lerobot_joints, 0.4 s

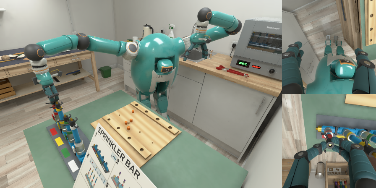R joints 55 110 -54 54 115 -90 -66, 316 -735 200, 5 3 -100, 86 50 6, 10, tips 0 -14 144, 12 14 146, -12 14 146. L joints 122 61 -63 114 -55 102 -3, 325 97 330, 0 0 -100, 0 -100 0, 126, tips 0 75 145, 12 -74 147, -12 -74 147. Torso joints 467. Base. Camera 1057 -547 635, -79 31 -53, 36 93 2
{"right_j1.pos": 54.6, "right_j2.pos": 109.7, "right_j3.pos": -54.2, "right_j4.pos": 54.2, "right_j5.pos": 115.0, "right_j6.pos": -90.0, "right_j7.pos": -65.5, "right_grip.pos": 8, "right_thumb_x.pos": 0.0, "right_thumb_y.pos": -13.5, "right_thumb_z.pos": 144.5, "right_index_x.pos": 11.5, "right_index_y.pos": 13.6, "right_index_z.pos": 145.9, "right_middle_x.pos": -11.5, "right_middle_y.pos": 14.2, "right_middle_z.pos": 145.9, "left_j1.pos": 122.0, "left_j2.pos": 60.6, "left_j3.pos": -63.2, "left_j4.pos": 114.2, "left_j5.pos": -55.1, "left_j6.pos": 101.5, "left_j7.pos": -2.8, "left_grip.pos": 100, "left_thumb_x.pos": 0.0, "left_thumb_y.pos": 75.1, "left_thumb_z.pos": 145.4, "left_index_x.pos": 11.5, "left_index_y.pos": -74.0, "left_index_z.pos": 146.6, "left_middle_x.pos": -11.5, "left_middle_y.pos": -74.0, "left_middle_z.pos": 146.6, "t1.pos": 466.9, "forward.pos": 0.0, "left.pos": 0.0, "turn_left.pos": 0.0}

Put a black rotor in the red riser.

{"right_j1.pos": 53.1, "right_j2.pos": 109.8, "right_j3.pos": -55.5, "right_j4.pos": 55.3, "right_j5.pos": 116.8, "right_j6.pos": -87.5, "right_j7.pos": -65.6, "right_grip.pos": 0, "right_thumb_x.pos": 0.0, "right_thumb_y.pos": -10.0, "right_thumb_z.pos": 144.0, "right_index_x.pos": 11.5, "right_index_y.pos": 11.1, "right_index_z.pos": 145.4, "right_middle_x.pos": -11.5, "right_middle_y.pos": 11.7, "right_middle_z.pos": 145.4, "left_j1.pos": 122.0, "left_j2.pos": 60.6, "left_j3.pos": -63.2, "left_j4.pos": 114.2, "left_j5.pos": -55.1, "left_j6.pos": 101.5, "left_j7.pos": -2.7, "left_grip.pos": 100, "left_thumb_x.pos": 0.0, "left_thumb_y.pos": 75.1, "left_thumb_z.pos": 145.4, "left_index_x.pos": 11.5, "left_index_y.pos": -74.0, "left_index_z.pos": 146.6, "left_middle_x.pos": -11.5, "left_middle_y.pos": -74.0, "left_middle_z.pos": 146.6, "t1.pos": 466.9, "forward.pos": 0.1, "left.pos": 0.0, "turn_left.pos": 0.0}
